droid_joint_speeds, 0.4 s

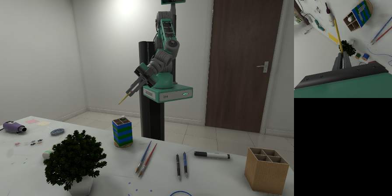R joints 19 -13 35 117 40 -4 -23, 422 -358 265, 31 -79 -53, 32 61 -73, 7. Torso joints 525. Camera 1009 -512 392, -90 35 -25, 37 93 -4

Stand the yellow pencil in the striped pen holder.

[0.05, -0.05, 0.38, -0.05, 0.37, -0.61, 1.69, 1.00, 0.000]
